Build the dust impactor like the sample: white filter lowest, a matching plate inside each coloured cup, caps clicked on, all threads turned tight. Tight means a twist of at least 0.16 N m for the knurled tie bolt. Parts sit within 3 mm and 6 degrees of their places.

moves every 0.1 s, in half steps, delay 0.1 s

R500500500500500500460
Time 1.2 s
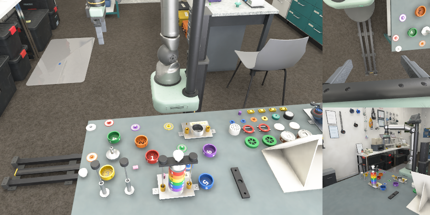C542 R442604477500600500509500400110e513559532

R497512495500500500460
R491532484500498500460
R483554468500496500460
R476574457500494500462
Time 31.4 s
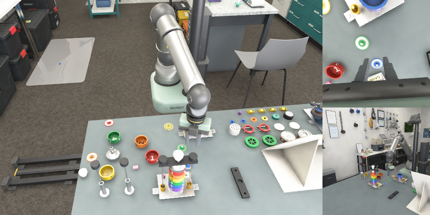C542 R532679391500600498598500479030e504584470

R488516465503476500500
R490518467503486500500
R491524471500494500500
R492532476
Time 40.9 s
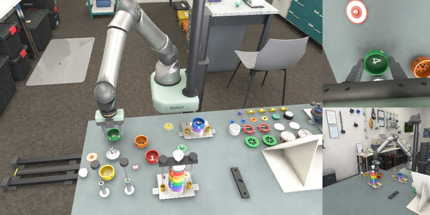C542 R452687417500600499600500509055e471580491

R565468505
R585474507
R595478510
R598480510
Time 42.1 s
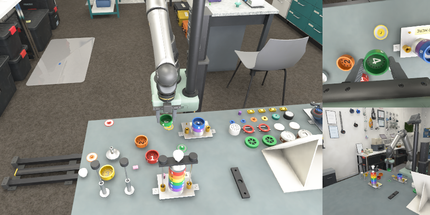C542 R513672422500600500600500509055e499567499

R597482509
R597482509
R592488508
R584496508
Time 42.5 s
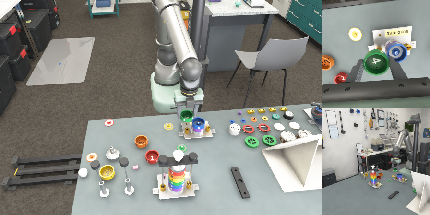C542 R535669424500600500600500509055e505567498

R560510505
R533518502
R513514501
hold
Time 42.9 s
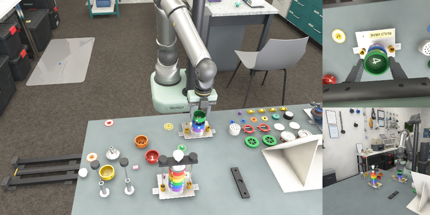C542 R544671425500600500600500509055e507568495

R500500500
hold
R500500500
R499510499
R499520499
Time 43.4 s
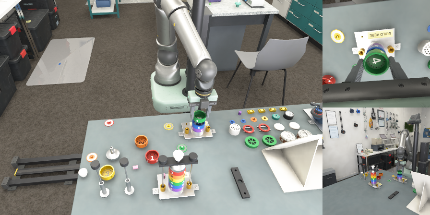C542 R544672425500600500600500509055e507568494

R500522500
R501518501
R500512500
hold
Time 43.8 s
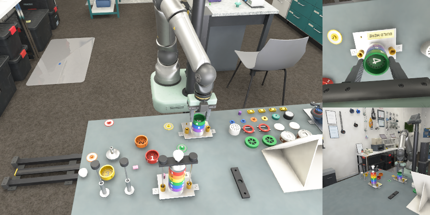C542 R544676425500600500600500509055e507569492

R500500500
hold
R500500500500500500513
hold
hold
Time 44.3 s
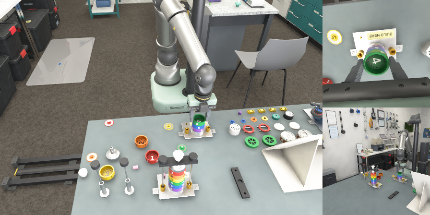C542 R544676425500600500600500509068e507569492

hold
R500496500
R500476500
R499456499
R495452493
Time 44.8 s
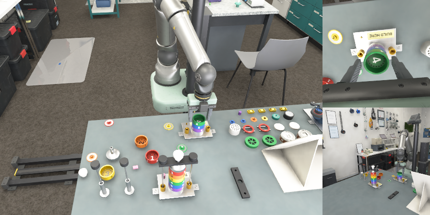C542 R544672425500600500600500509068e507568495

R486458482500500500462
R473474470
R464490459
R462506455
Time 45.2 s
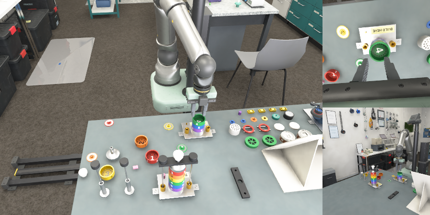C542 R539665420500600500600500509030e505568494

R462516455
R458532451
R455550446
R461566454
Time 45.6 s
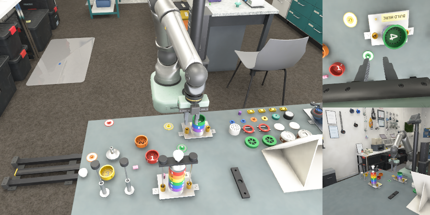C542 R530670409500600500600500509030e500574484

R473576467
R485564484
R495544493
R500522500
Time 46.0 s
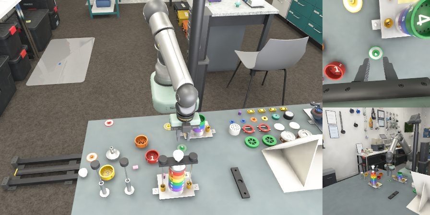C542 R525685403500600500600500509030e498580476

hold
hold
hold
R500518500
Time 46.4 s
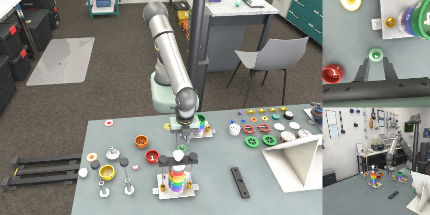C542 R525687403500600500600500509030e498580476

R500536500
R499542499
R500536500
R500520500
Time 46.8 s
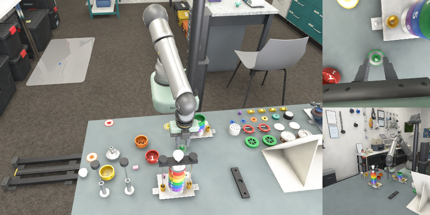C542 R525694403500600500600500509030e498584472

hold
R500500500
hold
R500500500500500500478
hold
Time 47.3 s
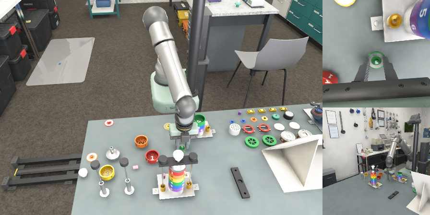C542 R525695403500600500600500509030e498584472

hold
hold
R501498501
R501488501
R500476500
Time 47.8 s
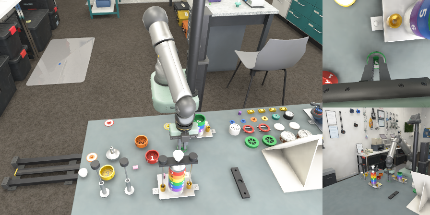C542 R525695403500600500600500509010e498583472

R500460500
R504444504
R511428512
R518418522
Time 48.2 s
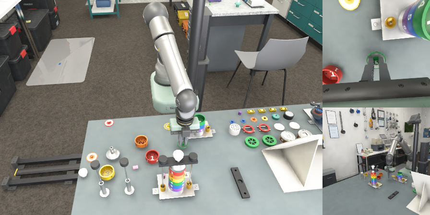C542 R526685404500600500600500509010e499578478

R529420534
R538430542
R538446545
R538460545
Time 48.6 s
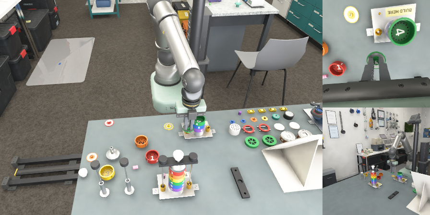C542 R533668412500600499600500509010e503570490

R535472539
R532482537
R532500537
R529516534
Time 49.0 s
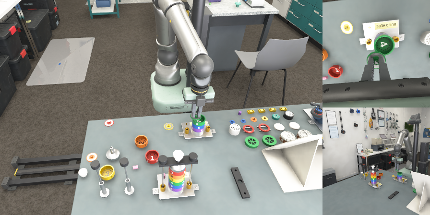C542 R540662421500600499600500509010e507567497

R520528520
R510530509
R503520503
hold
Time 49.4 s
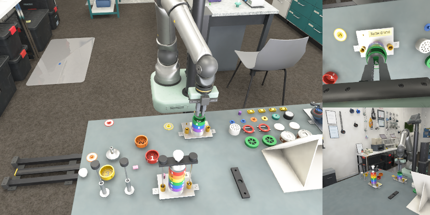C542 R544668425500600500600500509010e507567496

hold
R499518501
R499534501
R499536499
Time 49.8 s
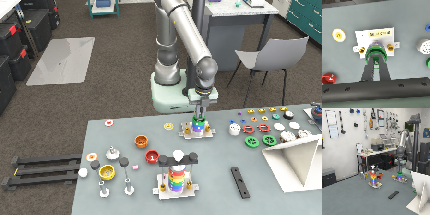C542 R544671425500600500600500509010e507568494

R499530499
R500520500
hold
hold
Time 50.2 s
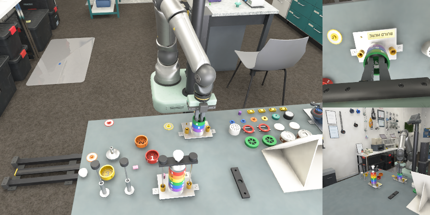C542 R544676425500600500600500509010e507569492

R501500501500500500507
hold
R500500500
hold
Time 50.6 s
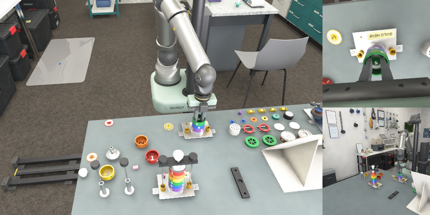C542 R544676425500600500600500509017e507569492

R500488500
R500466500
R493452496
R481454488
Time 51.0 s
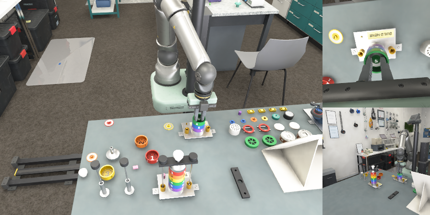C542 R544671425500600500600500509017e507568495

R459466477500500500540
R434484462500500500540
R417498452500500500540
R412508448500500500516
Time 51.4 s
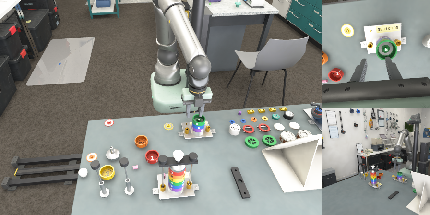C542 R532665418500600500600500509066e503568495

R412512451
R411516450
R411516450
R411516450
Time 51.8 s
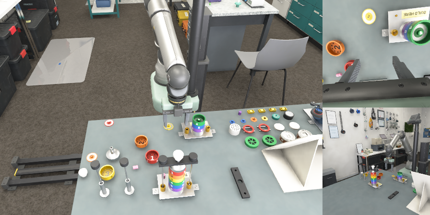C542 R512668407500600500600500509072e494573487

R412514451
R412514451
R414516449
R412516451
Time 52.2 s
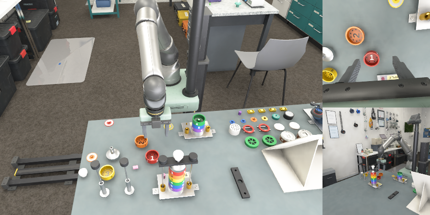C542 R492671396500600500600500509072e486581479

R412514451
R412514451
R412516448
R412516448
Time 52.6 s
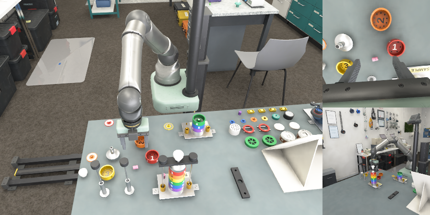C542 R473675385500600500600500509072e477593470

R415518451
R418524453
R434530462
R459532477
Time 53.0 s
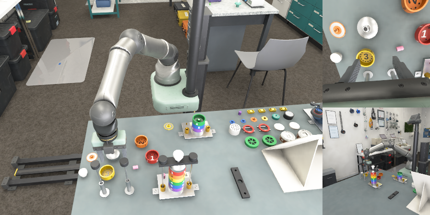C542 R454680374500600500600500509072e472609461

R481524488
hold
hold
hold
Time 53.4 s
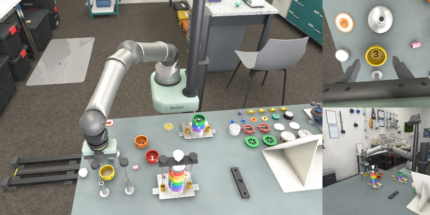C542 R450684372500600500600500509072e471612459

hold
R499520499
R499540499
R500548500
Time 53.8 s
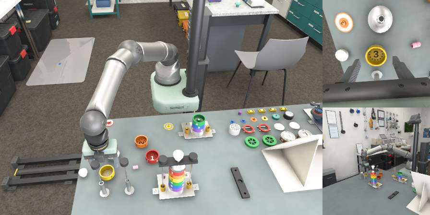C542 R450687372500600500600500509072e471614459

R500540500
R500524500
hold
hold
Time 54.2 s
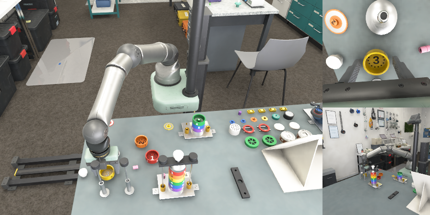C542 R450694372500600500600500509072e470615458

hold
R500500500501500501460
R500500500501500501460
R500500500500500500460
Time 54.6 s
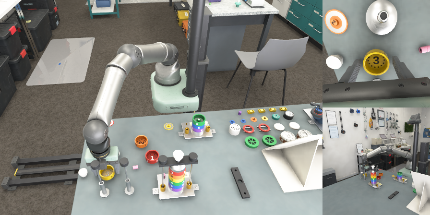C542 R450694372499600500600501509055e470616458

R500500500500500500490
R500496500500500500490
R500478500500500500490
R501458501
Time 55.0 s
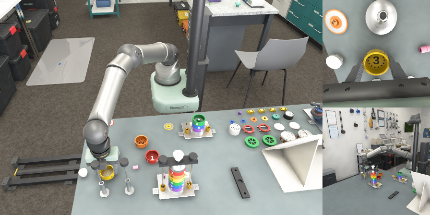C542 R450692372499600500600501509055e470615458

R518454510
R538460521
R558466534e509438535
R576472544
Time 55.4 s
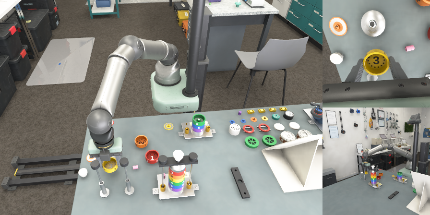C542 R458683376499600500600501509055e473604463

R585474549
R589478550
R588478549
R588478549
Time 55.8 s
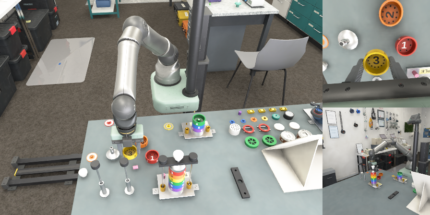C542 R477678387499600500600501509055e479589473

R588478549
R586478548
R586478548
R586478551
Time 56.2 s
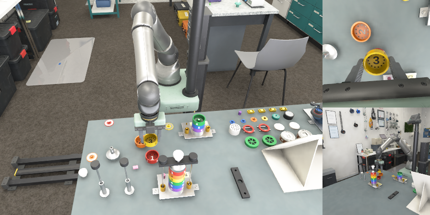C542 R497673398499600500600501509055e488579481

R586478551
R586478548
R586478548
R588478549500500497500
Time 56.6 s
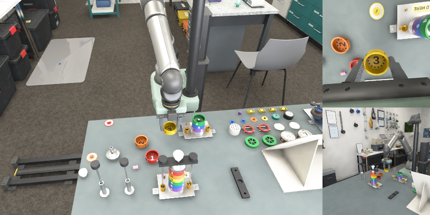C542 R516668409499600500600501509055e497572489

R586478548
R586480548
R583484548
R578492545
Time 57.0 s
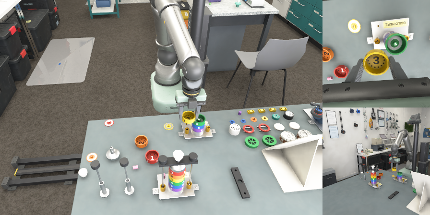C542 R536664420500600500600500509055e505567497

R554508532
R531518517
R513514506
hold
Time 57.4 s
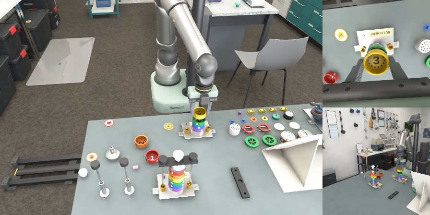C542 R544666425500600500600500509055e507567497

hold
hold
R499510499
R499520499499500501500
R500524500
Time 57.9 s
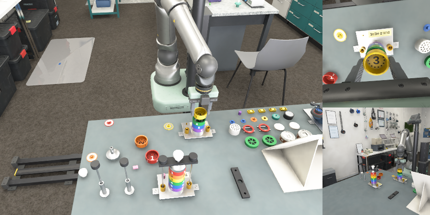C542 R544668425500600500600500509055e507567496

R500520500
R499510499
R500502500
hold
